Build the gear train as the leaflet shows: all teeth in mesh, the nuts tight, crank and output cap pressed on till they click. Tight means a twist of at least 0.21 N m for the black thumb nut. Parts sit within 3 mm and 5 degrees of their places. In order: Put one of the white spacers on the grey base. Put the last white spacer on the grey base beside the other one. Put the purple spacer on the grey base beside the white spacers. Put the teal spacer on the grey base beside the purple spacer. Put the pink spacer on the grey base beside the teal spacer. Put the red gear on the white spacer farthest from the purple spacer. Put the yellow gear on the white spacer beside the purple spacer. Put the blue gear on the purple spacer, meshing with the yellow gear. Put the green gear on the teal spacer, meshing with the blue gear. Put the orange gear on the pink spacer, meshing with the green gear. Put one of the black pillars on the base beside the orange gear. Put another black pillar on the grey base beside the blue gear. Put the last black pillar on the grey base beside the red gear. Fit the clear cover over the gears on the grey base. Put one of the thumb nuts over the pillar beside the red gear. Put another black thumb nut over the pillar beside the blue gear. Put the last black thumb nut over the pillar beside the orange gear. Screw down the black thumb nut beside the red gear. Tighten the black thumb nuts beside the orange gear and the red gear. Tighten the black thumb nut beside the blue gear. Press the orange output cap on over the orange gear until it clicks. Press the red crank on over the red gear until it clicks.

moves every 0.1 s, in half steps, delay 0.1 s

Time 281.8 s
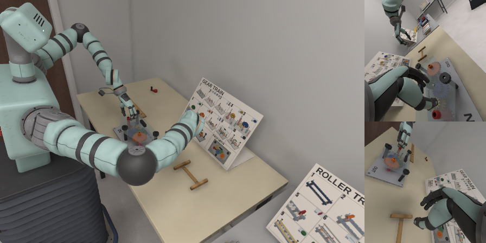C536 R515658431500600499501501600028t513519604i520559605m505559605e481601345 L447667489500600500413500549038t513486604i520436605m505436605e381588546

L502500520501462499500
L502498517501464499500
L503498519499464499500
L507502529499464499500
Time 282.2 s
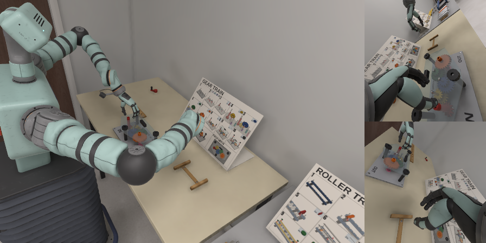C536 R515657431500600499501501600028t513519604i520559605m505559605e481601345 L448668493500600500403500526038t513486604i520436605m505436605e380591548

L509504543500464500500
L512504556500464500500
L513504563500466500500e490500504
L511504554501472499500
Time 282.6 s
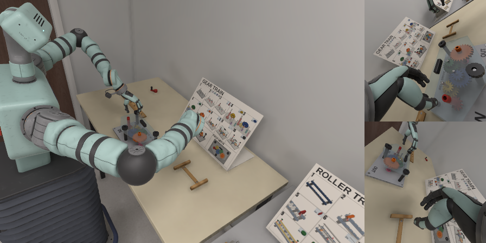C536 R515657431500600499501501600028t513519604i520559605m505559605e481601345 L452669505500600499400500495038t513486604i520436605m505436605e377594550

L509502540501478499500
L504502526500486500500
L502500514500492500500
L500508506
